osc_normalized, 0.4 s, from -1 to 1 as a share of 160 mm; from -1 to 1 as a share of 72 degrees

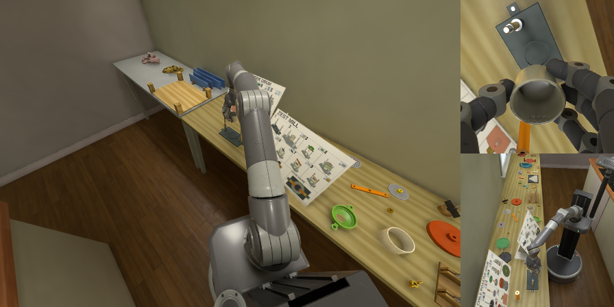R 787 -109 192, 1 2 -100, 1 100 2, 50, tips 0 -37 176, 30 19 178, 0 36 177, -30 18 178. Base. Head -16 52. Camera 12 136 824, 60 -17 -78, -28 -96 0

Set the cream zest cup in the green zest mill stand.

[0.001, 0.002, -0.389, 0.000, 0.000, 0.000, 0.54, 0.000, 0.000, 0.000, 0.000, 0.000, 0.000, 0.000, 0.000, 0.000, 0.000, 0.000, 0.000, 0.000, 0.000, 0.000, 0.000, 0.000]
